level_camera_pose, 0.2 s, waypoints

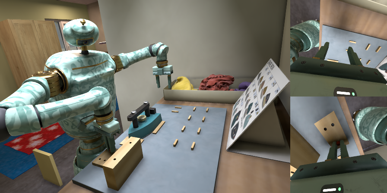R -185 381 565, 0 100 0, -74 0 68, 11. L 81 274 984, 0 100 0, 88 1 -47, 60. Base. Camera 1226, -4 31 95, 99 13 0
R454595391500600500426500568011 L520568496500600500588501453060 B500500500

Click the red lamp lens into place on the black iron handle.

R454590391500600500426500568006
